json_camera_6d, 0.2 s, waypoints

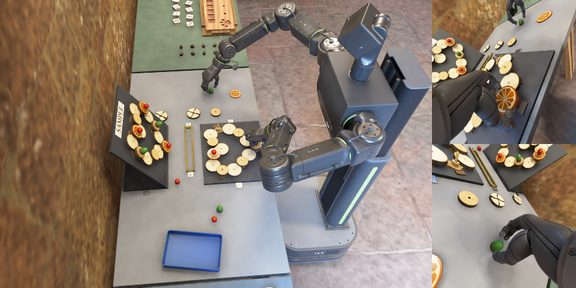R -23 -265 1733, 0 60 80, -82 45 -34, 32, tips 13 17 104, 20 62 106, 5 62 105, -8 34 55, -18 33 50. L 168 1 1517, -1 60 80, 90 34 -25, 30, tips 13 -12 91, 12 -71 92, 5 -38 53, -8 -36 47, -18 -35 42. Base. Camera 1259, 1 -60 -80
{"right": {"position": [-0.023, -0.265, 1.733], "rotation": [0.568, 0.658, -0.494, -0.823, 0.452, -0.344], "gripper": 0.032, "thumb": [0.013, 0.017, 0.104], "index": [0.020, 0.062, 0.106], "middle": [0.005, 0.062, 0.105], "ring": [-0.008, 0.034, 0.055], "little": [-0.018, 0.033, 0.050]}, "left": {"position": [0.168, 0.001, 1.517], "rotation": [0.425, -0.722, 0.545, 0.905, 0.343, -0.251], "gripper": 0.030, "thumb": [0.013, -0.012, 0.091], "index": [0.012, -0.071, 0.092], "middle": [0.005, -0.038, 0.053], "ring": [-0.008, -0.036, 0.047], "little": [-0.018, -0.035, 0.042]}, "base": [0.000, 0.000, 0.000]}

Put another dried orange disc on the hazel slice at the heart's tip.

{"right": {"position": [-0.023, -0.261, 1.739], "rotation": [0.572, 0.657, -0.491, -0.820, 0.454, -0.349], "gripper": 0.034, "thumb": [0.013, 0.016, 0.105], "index": [0.020, 0.062, 0.106], "middle": [0.005, 0.063, 0.106], "ring": [-0.008, 0.034, 0.054], "little": [-0.018, 0.032, 0.050]}, "left": {"position": [0.168, 0.004, 1.522], "rotation": [0.435, -0.720, 0.541, 0.901, 0.347, -0.261], "gripper": 0.015, "thumb": [0.013, -0.018, 0.090], "index": [0.013, -0.062, 0.090], "middle": [0.005, -0.037, 0.054], "ring": [-0.008, -0.035, 0.048], "little": [-0.018, -0.035, 0.042]}, "base": [0.000, 0.000, 0.000]}
